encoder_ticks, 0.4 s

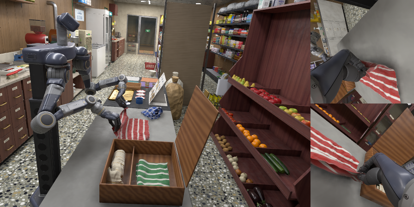R joints 83 50 -127 128 -10 -66 67, 411 -174 124, 28 0 -96, 96 -1 28, 0, tips 15 40 125, 21 52 126, 3 48 125, -13 47 122, -27 49 110. L joints 77 36 -71 100 77 -99 -140, 414 218 124, 58 -32 -75, 70 66 27, 0, tips 12 -41 124, 20 -51 126, 5 -47 126, -12 -47 121, -28 -49 109. Torso joints 630. Base. Camera 584 -1406 745, 4 94 -33, 100 -2 8
2996,2612,608,3502,1934,1295,2814,0,15,40,125,21,52,126,3,48,125,-13,47,122,-27,49,110,2920,2458,1237,3190,2928,919,455,0,12,-41,124,20,-51,126,5,-47,126,-12,-47,121,-28,-49,109,630,0,0,2048

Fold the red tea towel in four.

2895,2610,764,3445,2067,1277,2745,0,18,62,115,20,37,120,5,41,123,-13,47,122,-27,49,109,2800,2526,1294,3103,2961,942,511,0,17,-61,116,19,-36,120,5,-41,123,-12,-47,121,-28,-49,109,630,0,0,2048
